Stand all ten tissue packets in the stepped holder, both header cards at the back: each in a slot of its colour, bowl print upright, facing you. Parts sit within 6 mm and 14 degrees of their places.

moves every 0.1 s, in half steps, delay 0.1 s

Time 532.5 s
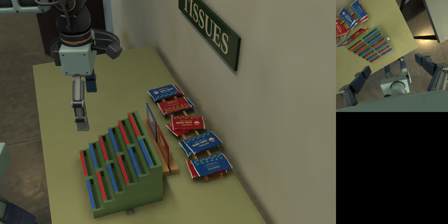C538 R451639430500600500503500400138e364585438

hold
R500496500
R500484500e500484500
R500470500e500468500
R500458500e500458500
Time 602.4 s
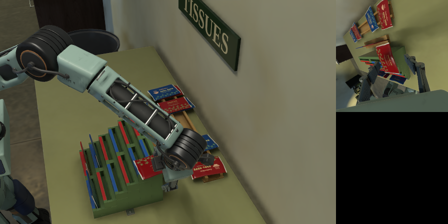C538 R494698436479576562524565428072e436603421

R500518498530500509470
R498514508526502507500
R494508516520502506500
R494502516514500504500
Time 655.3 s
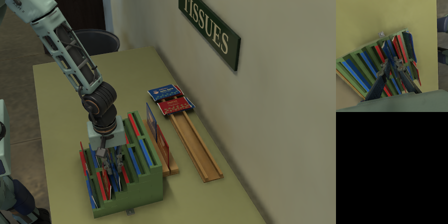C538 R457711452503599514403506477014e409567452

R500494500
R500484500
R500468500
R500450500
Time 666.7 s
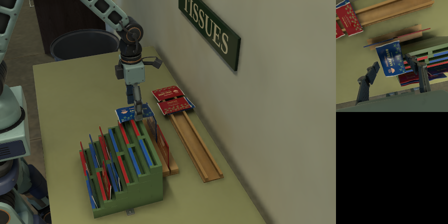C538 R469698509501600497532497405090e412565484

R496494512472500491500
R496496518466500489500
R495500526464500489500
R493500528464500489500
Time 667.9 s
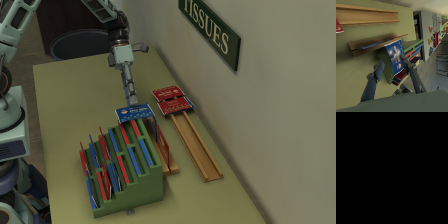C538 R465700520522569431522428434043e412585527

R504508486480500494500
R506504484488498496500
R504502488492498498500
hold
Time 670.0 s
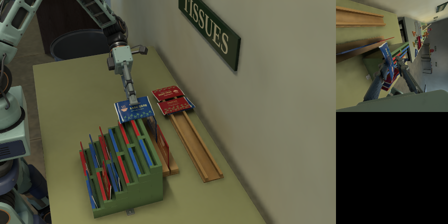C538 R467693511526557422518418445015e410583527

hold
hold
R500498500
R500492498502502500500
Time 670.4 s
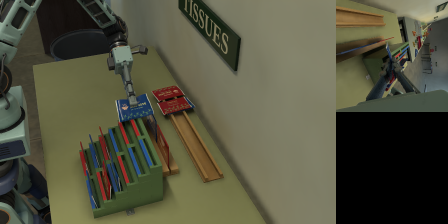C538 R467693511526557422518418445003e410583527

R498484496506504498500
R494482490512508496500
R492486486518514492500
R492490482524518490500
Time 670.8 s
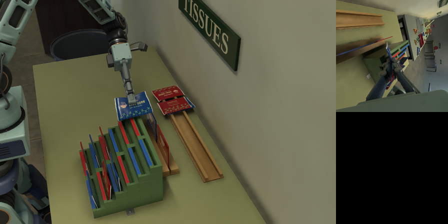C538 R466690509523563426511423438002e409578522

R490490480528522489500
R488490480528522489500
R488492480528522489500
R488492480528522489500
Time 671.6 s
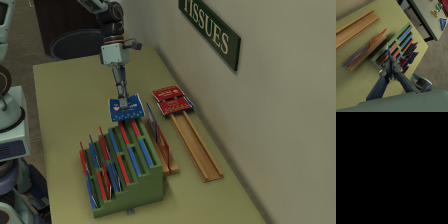C538 R461686501515586452475456414002e399563500

R492498482518532492500
R492500486514534492500
R492500486512534492500
R492500486514534492500
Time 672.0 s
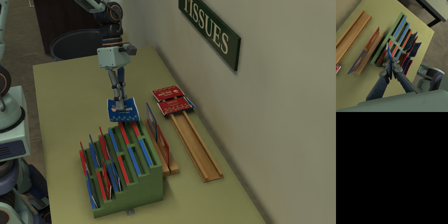C538 R459686497510591460451469418002e397561495

R492500486514534492500
R492500486514534492500
R492502486512534492500
R492504488512534492500
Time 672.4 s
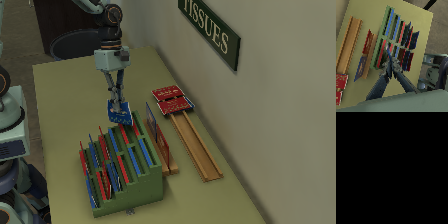C538 R458686494506594467430481431002e395559491

R492508486514534492500
R492510486514534492500
R492512486512532492500
R492512488512530492500
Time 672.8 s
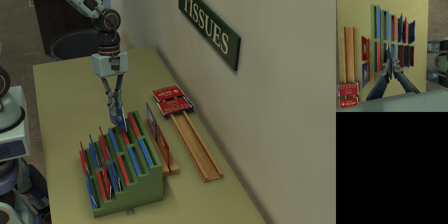C538 R456688491505597475414492450002e393558488

R494512488512528492500
R496512490510524494500
R496512494506518496500
R498514496504510498500
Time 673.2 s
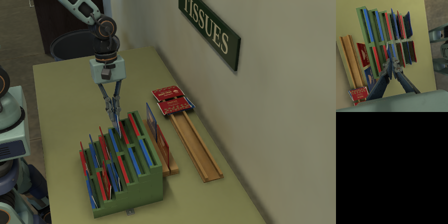C538 R455691489506598481406499467002e392558486

R500514498502504498500
R500510498
hold
hold
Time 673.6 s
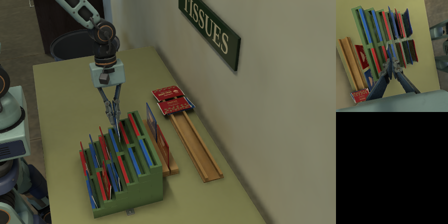C538 R455693489506598482405500468002e394558486

hold
hold
R498504502504502502500
R498510502506502502500
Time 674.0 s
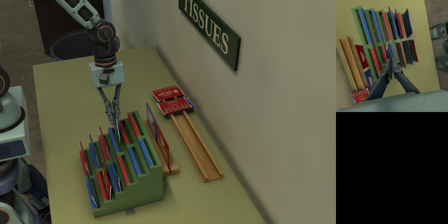C538 R454693489506598483405500469002e394558486

R500518500
R500524500
R500520504
R498514506
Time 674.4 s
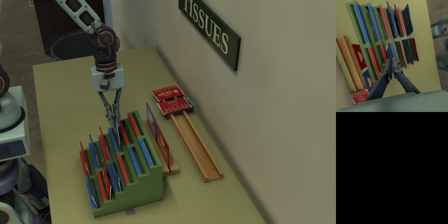C538 R454698489505599484405500469002e397559488

R496506514
R494502520502500502500
R496504512510500504500
R502510498518500506500
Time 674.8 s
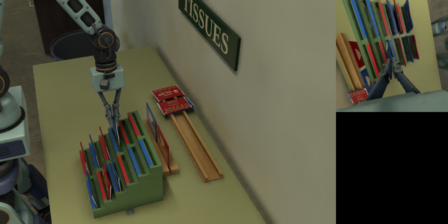C538 R453699492504599487405500469002e398560489

R504514488524500506500
R504516488524500506500
R504518488520500504500
R504518492514502500500
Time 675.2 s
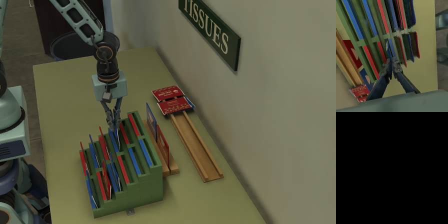C538 R454702490500600504405501469002e403560483

R502516494508508496500
R500510494504512494500
R498506494502510496500
R500502496502506498500
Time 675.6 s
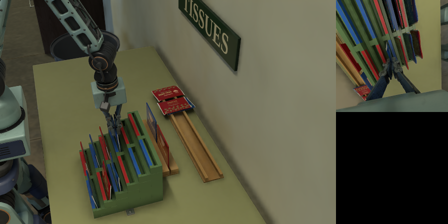C538 R455705488504600508403505476002e404561481

R500500498500504498500
R500500500
hold
R500500500
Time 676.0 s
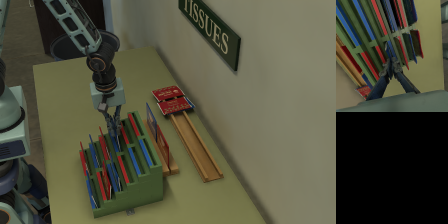C538 R455705488505600507403506477002e404561481

R500500500500500500508
hold
hold
hold
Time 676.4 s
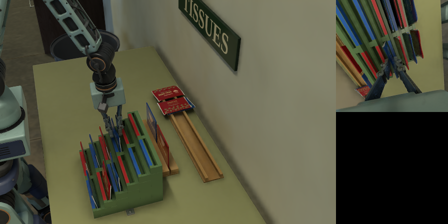C538 R455705488505600507403506477014e404561481

hold
R500488500
R500470502
R508452520500492500500
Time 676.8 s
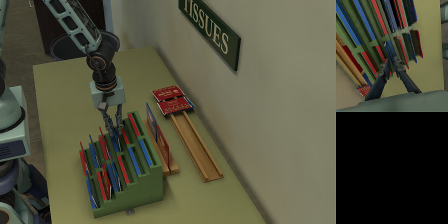C538 R455702488505600508403506478014e401560480

R521442546500482500540
R533458571498474500540
R540484591498466500540
R544502603498462500540
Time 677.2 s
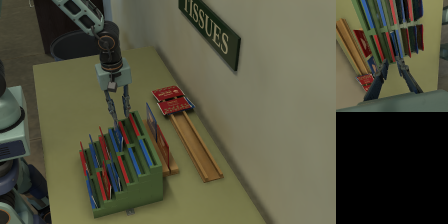C538 R461693503503600507409506459041e399559484

R546506601498462500540
R546510601498462500534
R544516597500464498500
R542522595500464498500
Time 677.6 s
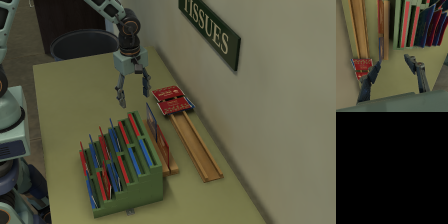C538 R471696525501600506424505435089e411566494

R540524587500464498500
R534524577500462498500
R529522565500462498500
R527520559500462498500
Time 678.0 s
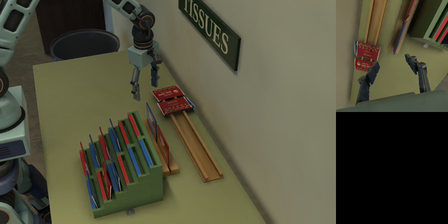C538 R478701542500600505446504416089e420575503

R527520555500462498500
R525520555498462498500
R525522555498462498500
R525526557500462498500
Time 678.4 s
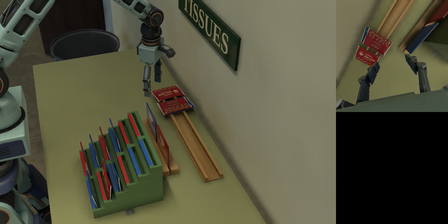C538 R484706555499600503472503404089e427584509

R525526555500462498500
R525526555498462498500
R525528555498462498500
R525528555500462498500
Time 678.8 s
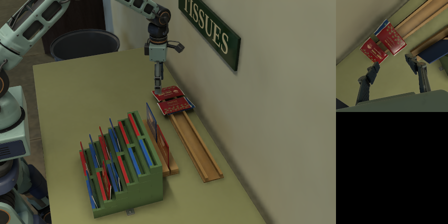C538 R489712567499600501501501400089e434595516

R525526553500464498500
R523526554498464500500
R523526554498466500500
R521524546500470498500
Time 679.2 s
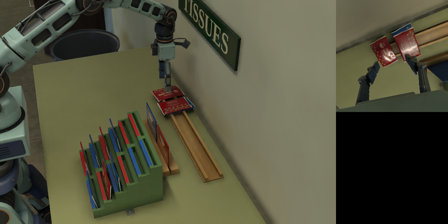C538 R494717579499600500528500404089e438610523

R517522536500476498500
R510520524500484498500
R506522514500490498500
R504514506
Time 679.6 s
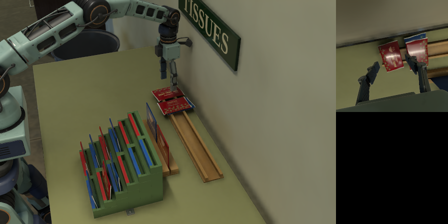C538 R497722584500600499541499409089e439619527

hold
R500498500502500500500
hold
hold
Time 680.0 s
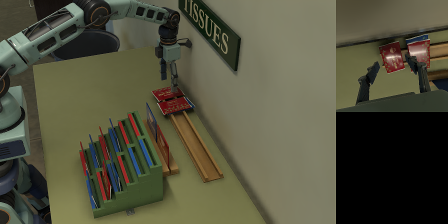C538 R497723585500600500542500409089e440619527

hold
R494514496
R490528494
R490534494
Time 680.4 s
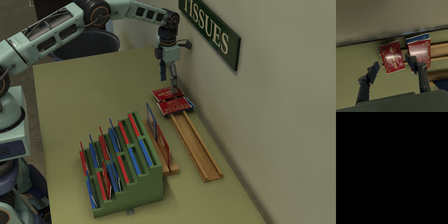C538 R496726584500600500542500409089e440619527

R494534496
R496528498
R498522498500502500468
R500514500
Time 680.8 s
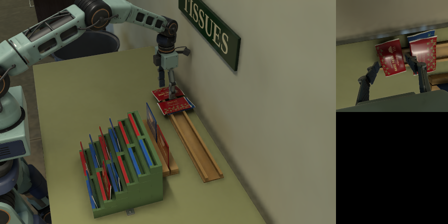C538 R495732583500600500541500409088e440621527

R502506500500500500500
hold
hold
hold
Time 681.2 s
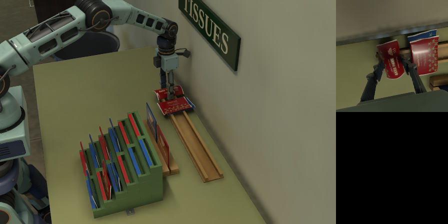C538 R495733583500600500541500409057e440622527

hold
hold
R500498500
R500490500
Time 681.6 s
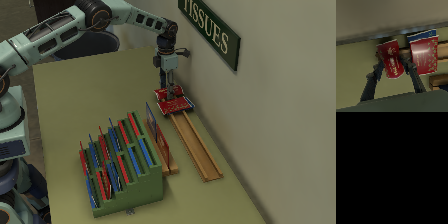C538 R495733583500600500541500409057e440622527

R500478498
R498460490
R498444476e501448472
R497438450e499428456
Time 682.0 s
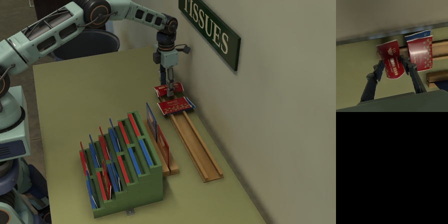C538 R495724581500600500541500409057e440615524

R496438424500502502500
R494440408
R494442404500502500500
R494446404
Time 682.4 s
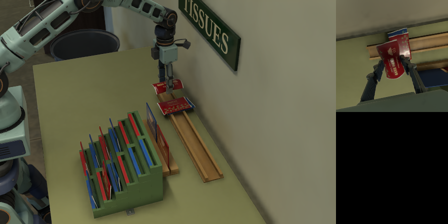C538 R494711563501600500540500408057e437596511

R494448402498504502500
R494456398
R494464396498502502500
R496468394498502502500
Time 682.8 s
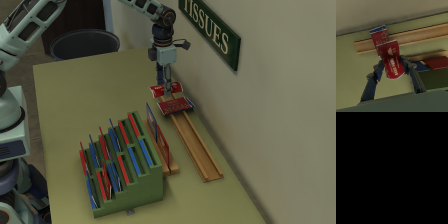C538 R493701540500600500538500408057e432582497

R496470394
R494472394500502502500
R494476394500504502500
R494484392
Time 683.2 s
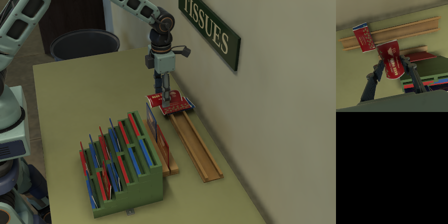C538 R492695517500600501536501407057e427574485

R494492392498502500500
R494496388498504500500
R494498388
R496498390
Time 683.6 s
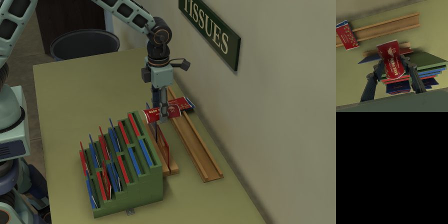C538 R490694492500600500535500406057e422570475

R494498390498502502500
R494498388498504500500
R494500392
R494498394500502500500e493500454
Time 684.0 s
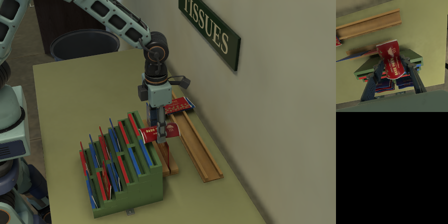C538 R489693468500600500533500406057e420568466

R496498400500502502500e495502456
R496502416498502502500e499506466
R497508436498502500500e502506476
R499510462
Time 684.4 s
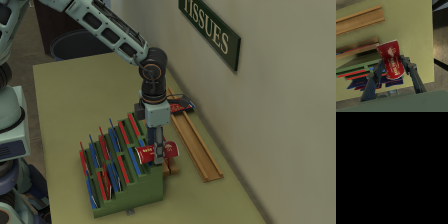C538 R488694450499600500532500405057e419569458

R500512480
R500508494
hold
hold
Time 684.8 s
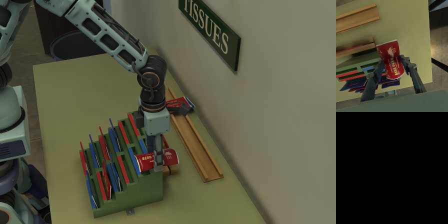C538 R488696447500600500532500405057e420570457

R500500500
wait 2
R502506500
R504510500
R504510498
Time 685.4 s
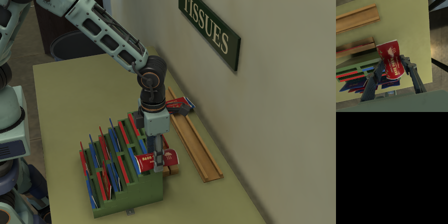C538 R489697447500600500531500405057e421571457

R502508498502500500533
hold
R500502500
hold
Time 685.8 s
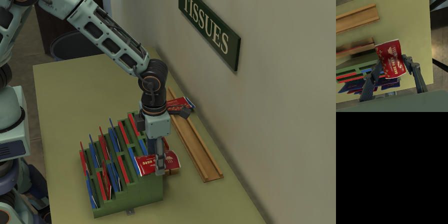C538 R489698447500600500531501405081e421571456

hold
hold
hold
R502498500504500502500
